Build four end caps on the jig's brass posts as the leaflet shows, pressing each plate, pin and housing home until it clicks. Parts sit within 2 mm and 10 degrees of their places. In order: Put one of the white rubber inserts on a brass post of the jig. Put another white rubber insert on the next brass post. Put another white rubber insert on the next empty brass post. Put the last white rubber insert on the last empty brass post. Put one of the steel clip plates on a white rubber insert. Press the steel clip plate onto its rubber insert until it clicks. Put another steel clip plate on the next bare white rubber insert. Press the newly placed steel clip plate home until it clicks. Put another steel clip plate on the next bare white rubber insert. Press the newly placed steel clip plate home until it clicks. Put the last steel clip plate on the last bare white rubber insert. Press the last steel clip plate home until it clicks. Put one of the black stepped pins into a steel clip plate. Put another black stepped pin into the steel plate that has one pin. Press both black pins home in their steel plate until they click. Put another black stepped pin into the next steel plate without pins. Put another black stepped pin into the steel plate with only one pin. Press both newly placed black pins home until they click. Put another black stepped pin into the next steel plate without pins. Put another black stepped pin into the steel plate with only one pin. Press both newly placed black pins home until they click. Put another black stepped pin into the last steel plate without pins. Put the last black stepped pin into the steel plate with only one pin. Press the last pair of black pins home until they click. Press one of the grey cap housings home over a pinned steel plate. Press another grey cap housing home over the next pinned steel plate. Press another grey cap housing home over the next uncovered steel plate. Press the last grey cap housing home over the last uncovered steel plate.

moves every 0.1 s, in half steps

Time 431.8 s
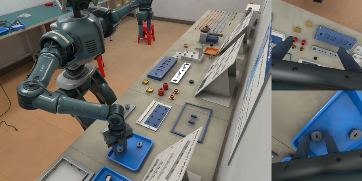C537 R477680378499600499587502549035e407602381 L508603523500600499538501592110e511571596

R500500500500500500475
hold
hold
hold
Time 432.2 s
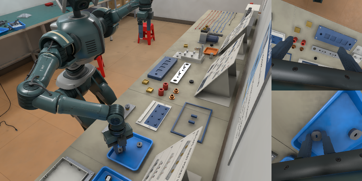C537 R477680378498600499587502549024e407602381 L508603523500600499538501592110e511571596

hold
hold
R500482500
R500464500
R499456504500502500500
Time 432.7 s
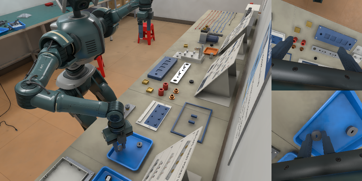C537 R477675378499600499587501549024e406601381 L508603523500600499538501592110e511571596

R497460513500508500500
R492464540500524500500
R487470568500540500500
R484480584500550500500
